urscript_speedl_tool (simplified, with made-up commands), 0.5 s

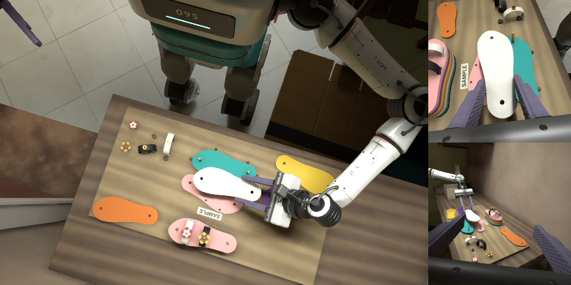R -469 735 313, 65 17 -74, -76 10 -65, 128. L 76 972 26, -64 74 20, 30 0 95, 52. Base. Camera 1072, -1 99 16, 100 1 0

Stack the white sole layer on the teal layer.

right: speedl(in_tool([0.000, 0.000, 0.000, 0.00, 0.00, 0.00]), a=5)
right: rq_move(0)
left: speedl(in_tool([0.021, 0.065, 0.023, 0.00, 0.00, 0.00]), a=5)
left: rq_move(171)
set_base([0.000, 0.000, 0.000])
